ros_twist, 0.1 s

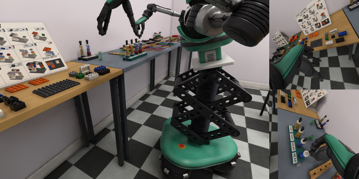R 477 -234 959, 1 0 -100, 82 57 1, 4, tips 15 37 124, 24 56 125, 6 55 126, -10 42 56, -22 42 51. L 361 431 1021, -1 -1 -100, -98 -19 1, 96, tips 15 12 123, 21 -106 124, 4 -106 125, -13 -107 122, -28 -104 102. Base. Camera 139 951 1042, 29 -87 -41, -95 -30 -3

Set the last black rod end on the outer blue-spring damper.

right_twist: {linear: {x: -0.017, y: 0.004, z: -0.025}, angular: {x: -0.03, y: 0.02, z: 1.05}}
right_gripper: {position: 0.000}
right_thumb: {thumb_x: 0.000, thumb_y: 0.000, thumb_z: 0.000}
right_index: {index_x: 0.000, index_y: 0.000, index_z: 0.000}
right_middle: {middle_x: 0.000, middle_y: 0.000, middle_z: 0.000}
right_ring: {ring_x: 0.000, ring_y: 0.000, ring_z: 0.000}
right_little: {little_x: 0.000, little_y: 0.000, little_z: 0.000}
left_twist: {linear: {x: 0.000, y: 0.000, z: 0.000}, angular: {x: 0.00, y: 0.00, z: 0.00}}
left_gripper: {position: 0.096}
left_thumb: {thumb_x: 0.000, thumb_y: 0.000, thumb_z: 0.000}
left_index: {index_x: 0.000, index_y: 0.000, index_z: 0.000}
left_middle: {middle_x: 0.000, middle_y: 0.000, middle_z: 0.000}
left_ring: {ring_x: 0.000, ring_y: 0.000, ring_z: 0.000}
left_little: {little_x: 0.000, little_y: 0.000, little_z: 0.000}
cmd_vel: {linear: {x: 0.000, y: 0.000}, angular: {z: 0.00}}
